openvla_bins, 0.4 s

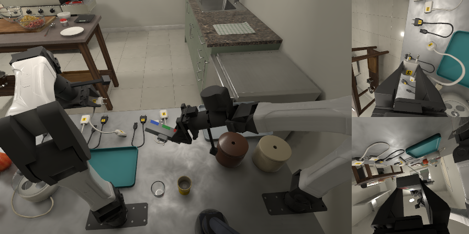R -1 65 604, -88 19 43, -22 65 -73, 44. L -290 -59 635, 9 26 96, 7 96 -27, 35. Camera 640, -3 -67 -74

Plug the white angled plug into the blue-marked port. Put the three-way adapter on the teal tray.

142 96 96 131 73 161 114 166 82 68 201 168 135 84
